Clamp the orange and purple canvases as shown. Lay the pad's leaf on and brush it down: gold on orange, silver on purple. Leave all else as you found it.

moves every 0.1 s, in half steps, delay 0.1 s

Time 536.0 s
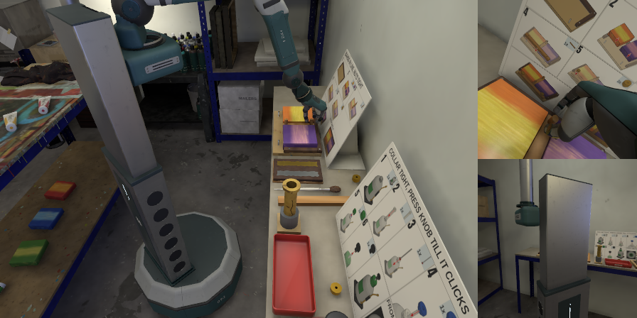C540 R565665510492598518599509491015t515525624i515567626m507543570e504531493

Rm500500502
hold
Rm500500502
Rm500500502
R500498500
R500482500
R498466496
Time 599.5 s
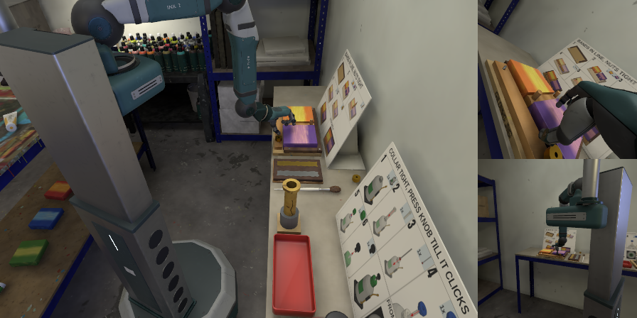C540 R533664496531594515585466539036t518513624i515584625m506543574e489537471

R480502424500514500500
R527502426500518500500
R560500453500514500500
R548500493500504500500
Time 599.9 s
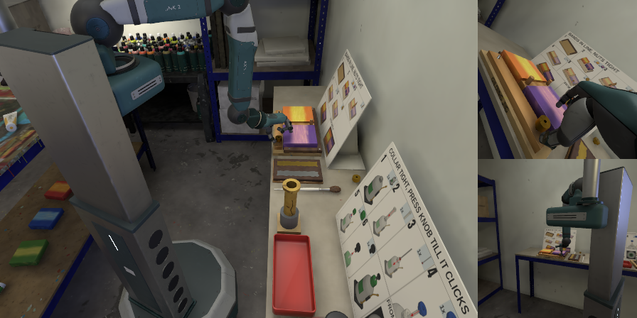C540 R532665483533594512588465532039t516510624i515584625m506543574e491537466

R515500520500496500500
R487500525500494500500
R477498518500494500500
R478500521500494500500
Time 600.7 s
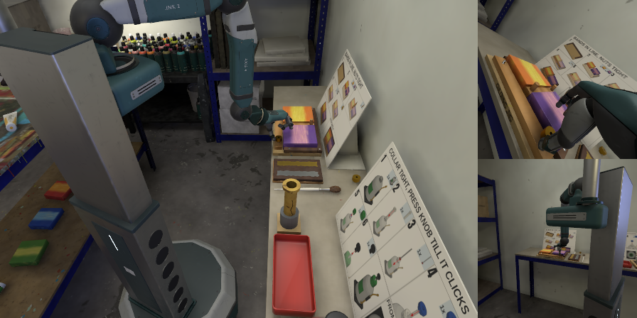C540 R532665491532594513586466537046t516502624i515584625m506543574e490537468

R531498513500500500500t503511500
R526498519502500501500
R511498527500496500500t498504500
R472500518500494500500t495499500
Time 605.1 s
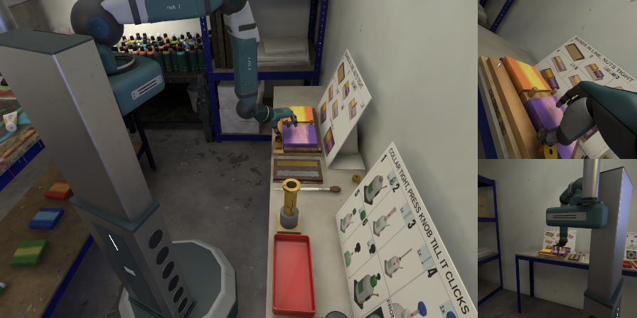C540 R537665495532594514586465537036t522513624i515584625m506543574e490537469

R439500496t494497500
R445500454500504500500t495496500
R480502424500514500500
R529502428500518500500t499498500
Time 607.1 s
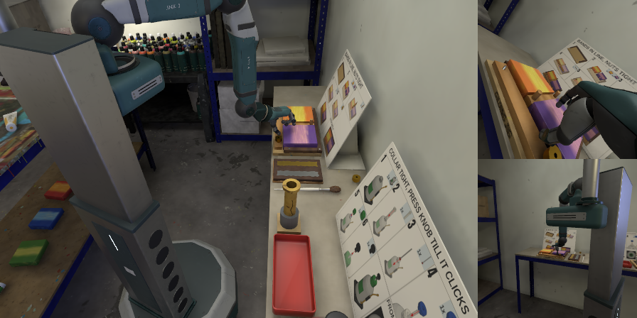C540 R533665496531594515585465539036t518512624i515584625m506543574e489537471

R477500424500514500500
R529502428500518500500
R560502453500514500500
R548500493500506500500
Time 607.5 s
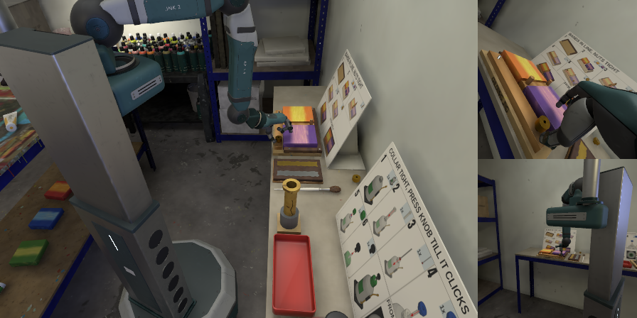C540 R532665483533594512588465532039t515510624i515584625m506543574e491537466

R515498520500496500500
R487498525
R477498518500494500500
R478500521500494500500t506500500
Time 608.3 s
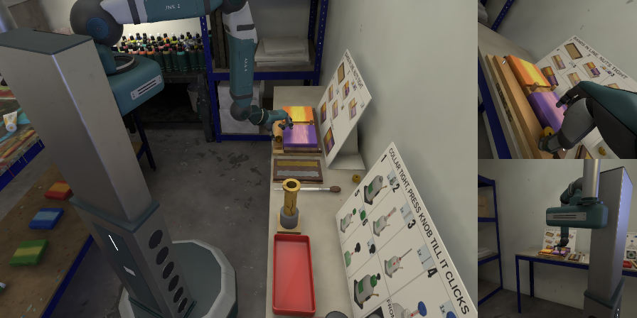C540 R532665491532594513586466537047t515502624i515584625m506543574e490537468

R531500513t503511500
R526498519501498498500t501510500
R511498527501496498500t497507500
R472500518500494500500t495500500
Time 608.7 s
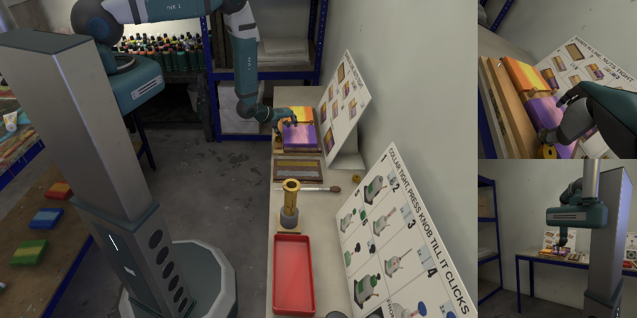C540 R537664495532594514586465538036t522513624i515584625m506543574e490537469

R439500496t494496500
R445500454500504500500
R477500424500514500500
R526502428500518500500
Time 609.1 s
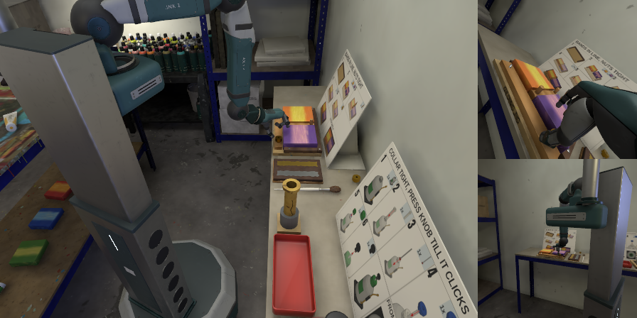C540 R528664490532594514586465537038t516510624i515584625m506543574e489537470

R561502452500516500500
R550500474
R522498489
hold
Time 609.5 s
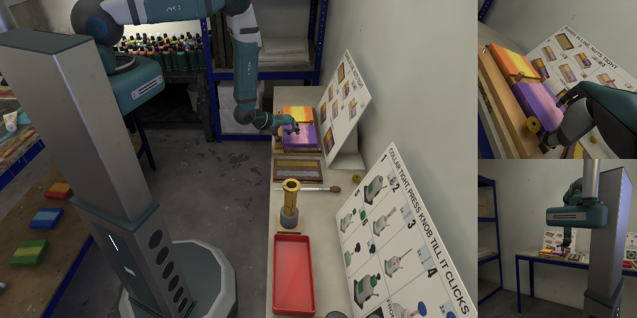C540 R537665481533594511589465530039t515510624i515584625m506543574e492537463

hold
R497500519500496500500
R492500538500492500500
R485500534500492500500
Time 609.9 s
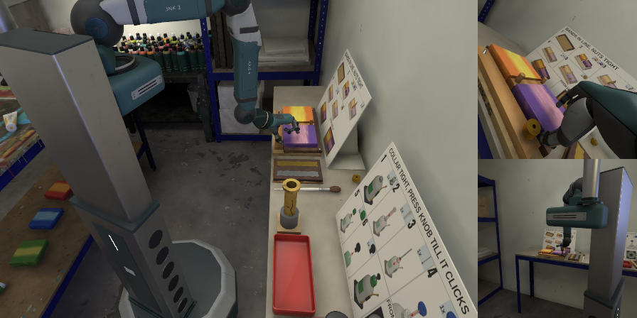C540 R537664484533594512588465531039t515510624i515584625m506543574e492537463

R479500519t502499500
R482500516502496501500t509499501
R489500522502496501500t512500501
R500500526501496498500t514503501
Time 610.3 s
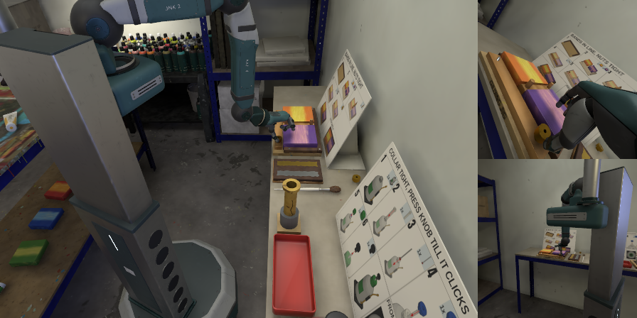C540 R533664488532594513587466535044t506505623i515584625m506543574e491537467

R512502523501498498500t515507501
R524500515t510511501
R526500509t504512501
R523498519501498498500t500511500
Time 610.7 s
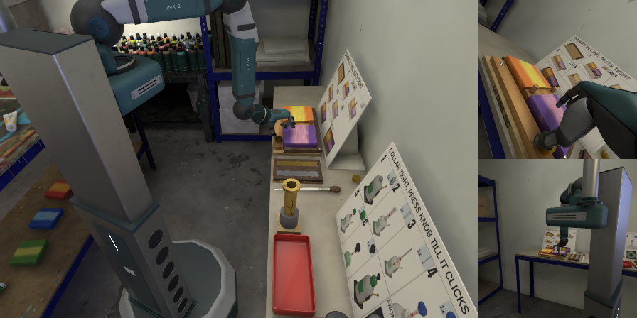C540 R535665492532594514586466537043t524506624i515584625m506543574e490537469

R513498531500494500500t497508500
R475500524500494500500t494501500
R440500497500496500500t493496500
R445500454500504500500
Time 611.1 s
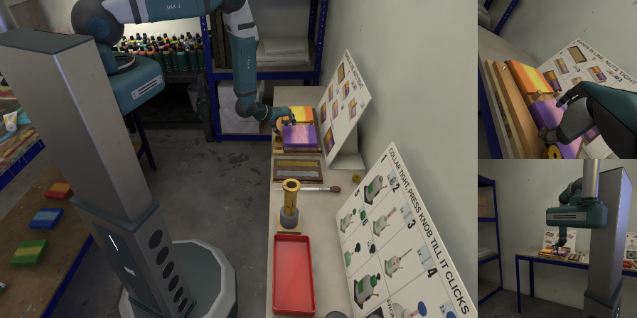C540 R534665496531594515585465539035t520514625i515584625m506543574e489537471

R477500424500514500500
R526502428500518500500
R560502453500514500500t499499500
R546500494500504500500
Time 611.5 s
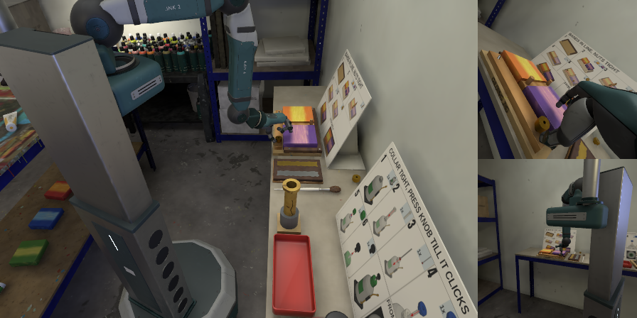C540 R532665483533594512588465532039t516510624i515584625m506543574e491537466

R514498524500496500500
R489498529500494500500
R482500519500494500500
R483500517500496500500t509501501
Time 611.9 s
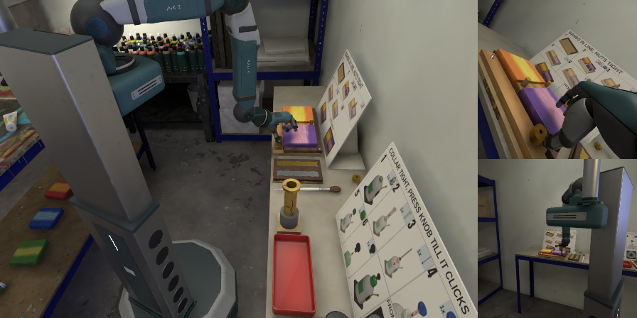C540 R535665486532594513588465533040t506509624i515584625m506543574e491537465

R488500521500496500500t512502501
R500500526501496498500t515504501
R512500523t516508501
R524500518t514512501
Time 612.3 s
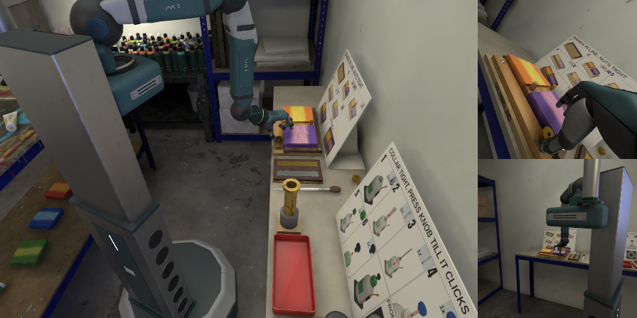C540 R532665490532594513586466537049t512500624i515584625m506543574e490537468

R530498514t510515500
R526500522500498500500t502514500
R511500530500494500500t495504500
R472498521500494500500t492497500
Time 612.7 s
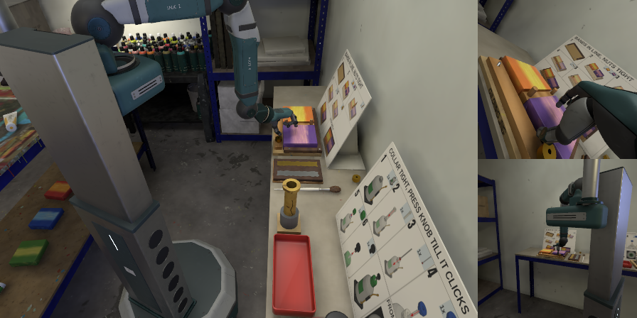C540 R538665494532594514586465538034t524514624i515584625m506543574e490537469

R437500497t492495500
R445500454500504500500
R477502424500514500500
R529502428500518500500
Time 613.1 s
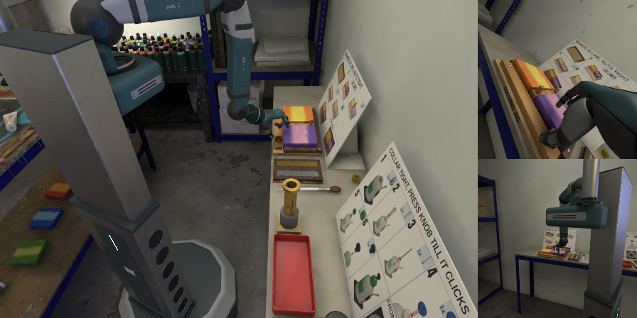C540 R528664490532594514586465537038t516510624i515584625m506543574e489537470

R559500451500516500500
R550498474
hold
hold
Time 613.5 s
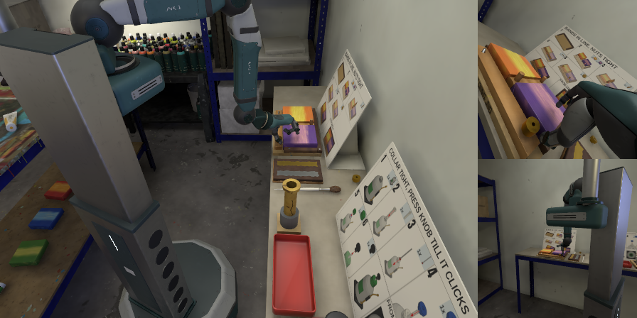C540 R537665481533594511589465530039t515510624i515584625m506543574e492537463

hold
R497506519500496500500
R493508536500492500500
R485506534500492500500
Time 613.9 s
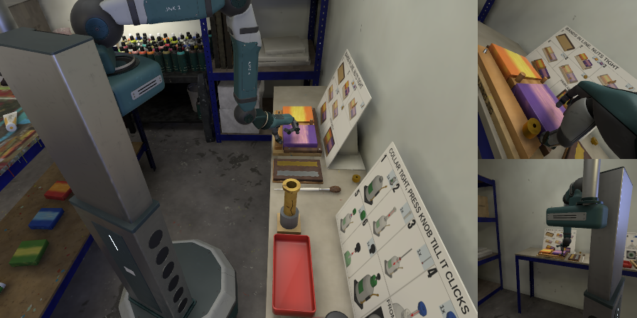C540 R536665484533594512588465531039t515510624i515584625m506543574e492537463

R481502520
R482502519500496500500t507499501
R486500520500496500500t512497501
R494500523502496501500
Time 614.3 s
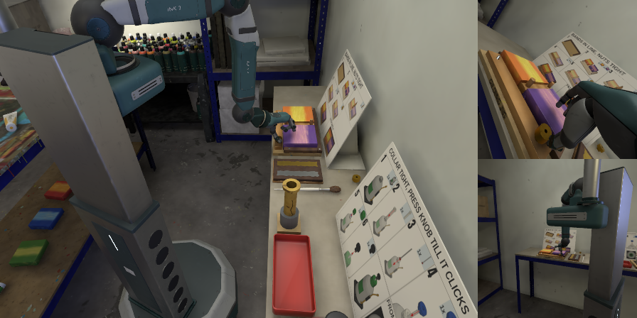C540 R534666488533594513587465536037t501512623i515584625m506543574e491538467

R502500523t520498502
R513500516t526501503
R522500511t532504504
R526500522503502500500t537508504
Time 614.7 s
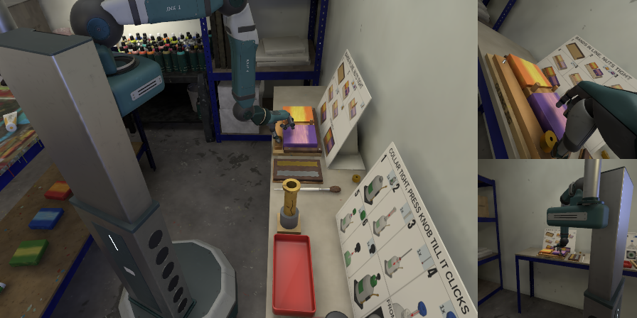C540 R534666492532594513586466538046t491502620i515584625m506543574e490538469

R522500534504498498500t541513504
R490500525504498498500t545518505
R458500504t550524505
R462502461507510498500t553528505
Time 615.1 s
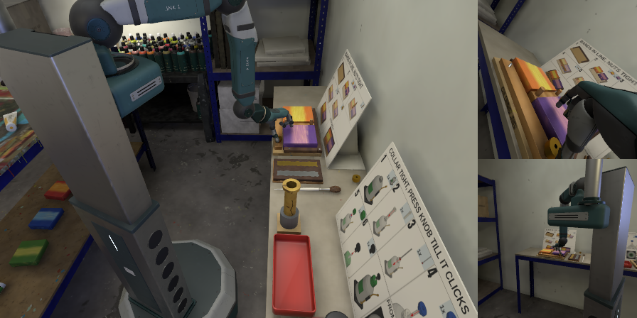C540 R531665496530594513584467543053t494496621i515584625m506543574e489537471

R488504414504520501500t512512499
R534498409504522501500t489495501
R565498434503518500500t484490502
R554500469500510500500t488492501
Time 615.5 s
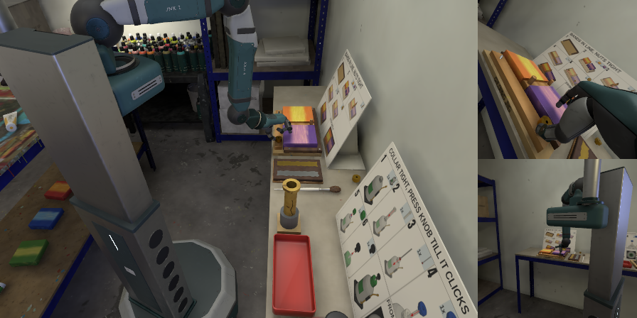C540 R532666483532594512588465532036t526512624i515584625m506543574e491538466

Rt492498500
R504500495t497499500
hold
R500500500
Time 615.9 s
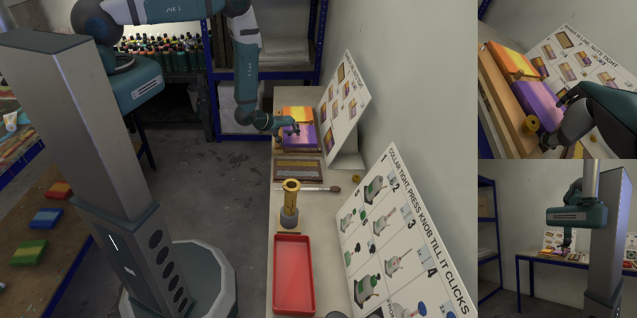C540 R537666481533594511589466529040t515509624i515584625m506543574e493538462

R499500504
R497500513500498500500
R494500529500494500500
R489500535500492500500
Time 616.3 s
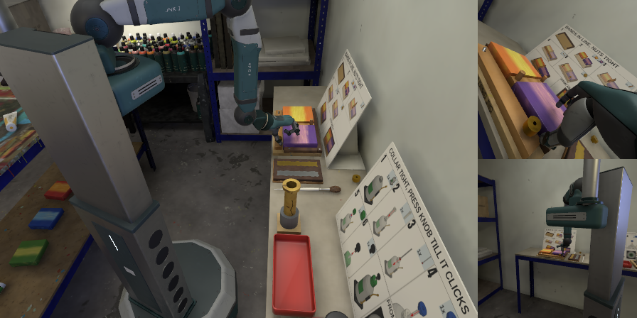C540 R537666482533594512589465530039t515509624i515584625m506543574e493538463

R483500527498494499500
R482498519500494500500
R483500520500496500500t510499501
R489498522502496501500t513499501
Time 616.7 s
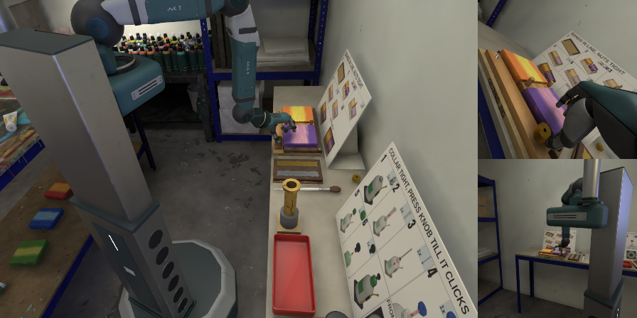C540 R534666487532594512587465535040t504509623i515584625m506543574e491538466

R502498525t516503501
R516500521503498500500t519506502
R523500514t523510502
R529498519t528514503
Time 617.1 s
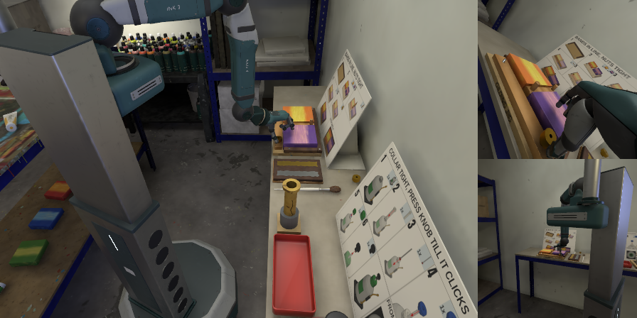C540 R533666491531594513586466538049t497499621i515584625m506543574e490538469

R532500534504500498500t530518502
R512500539504496498500t534522502
R474498525505496497500t538528502
R461498491507504495500t542532502
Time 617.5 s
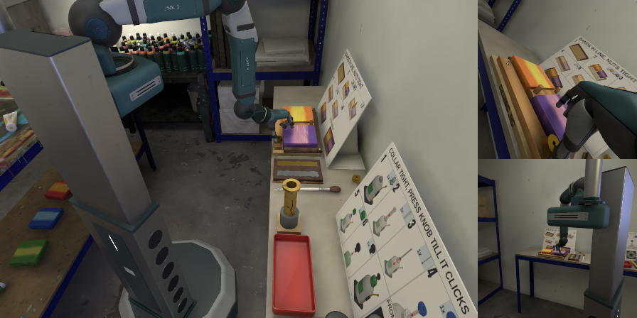C540 R532666494530595513585468541055t499494621i515584625m506543574e489537470

R470506433504514498500t510514499
R507500410503520500500t490494501
R551498426502520501500t486488502
R562500460500514500500t489491501
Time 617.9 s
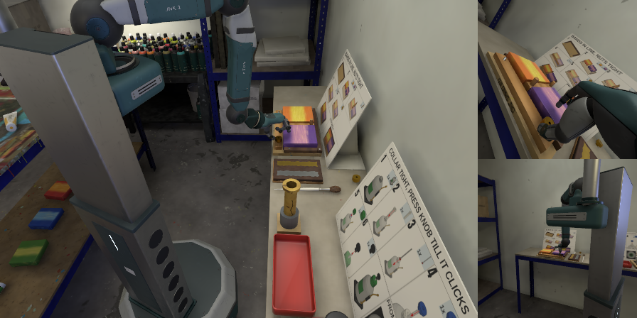C540 R530665484532594513588465533033t524516624i515584625m506543574e491538467

R537500487t493496500
Rt498498500
hold
R498500499
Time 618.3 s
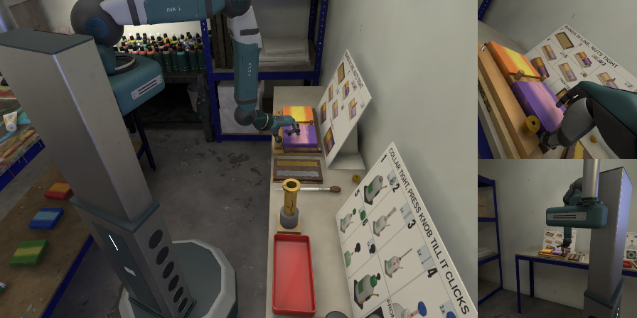C540 R537665481533594511589465529039t515509624i515584625m506543574e493538462

hold
hold
hold
R499502502
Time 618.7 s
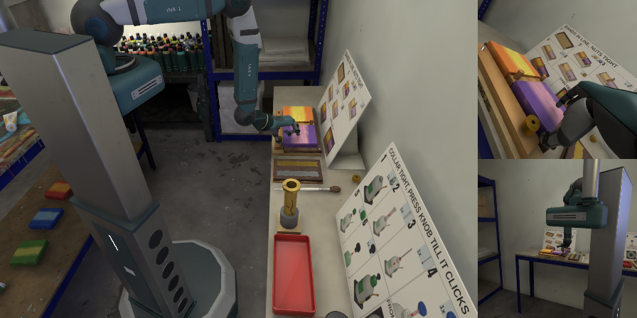C540 R537666481533594511589465529040t515509624i515584625m506543574e493538462

hold
R499500502500500500500
hold
R500496500
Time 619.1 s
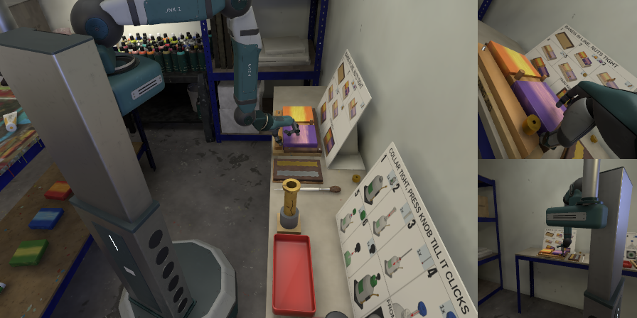C540 R537666481533594511589465529040t515509624i515584625m506543574e493538462

R501480498
R502464491497500500500t500506500i500494500
R511466465487500500500t500502500i500498500
R521478434480500499500t500506500i500494500m500500499
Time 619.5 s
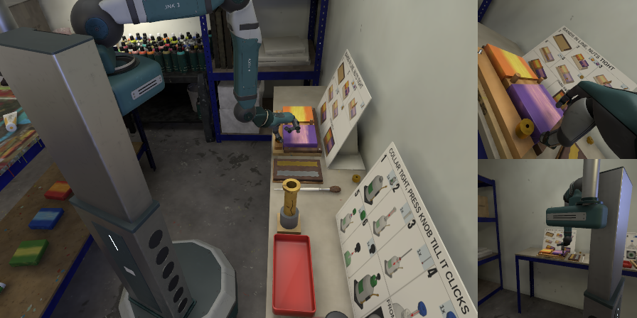C540 R537661480533594510589466530036t515512624i515581625m506543574e493534462

R529488412474500500500i500495500m500501500
R531494401470500501500
R534496396467500502500t500503500i500496500m500500501
R536496394468498504500t500504500
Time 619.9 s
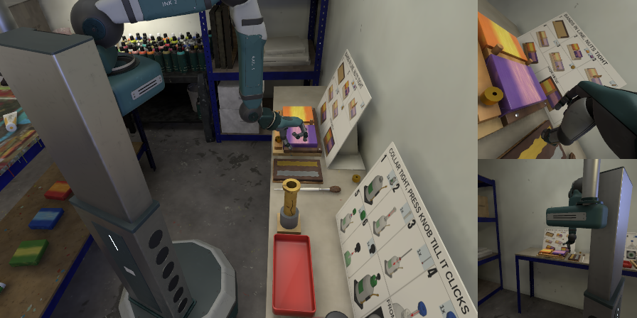C540 R543659461533594491589472536029t515516624i515576625m506544574e494529452

R543502398469498506500t500499500i499500500
R555506405471498507500t500503500i500496500m500500499
R572514420477496509500t500502500i500499500m499500500
R586520434481496510500t500504500i500496500m500500499
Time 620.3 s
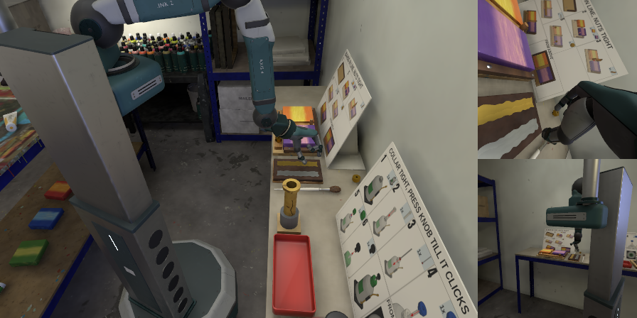C540 R553660441529591472589484542025t515518624i515573625m506543574e496528440

R596526450485496511500t500501500i500501500m500500501
R600526464488496511500
R592524477492496509500
R578522487495496506500
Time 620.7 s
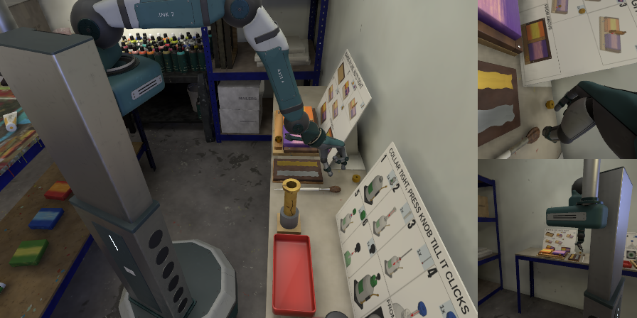C540 R572665431523590464589496546024t515520624i515573625m506543575e497536434

R563518503496496502500
R551514514497496500500
R542510519500496500500
R534508518500496500500
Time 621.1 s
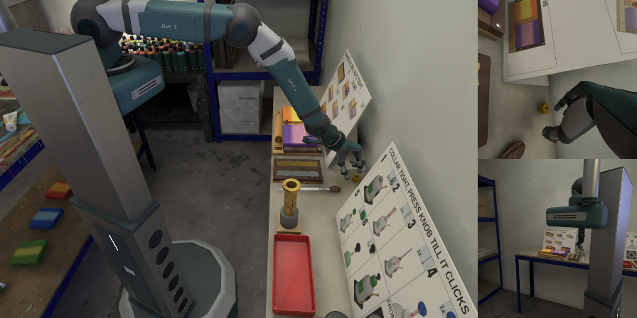C540 R585669431521590462587500549024t515520624i515574625m506543575e497548434

R520506514
hold
hold
hold
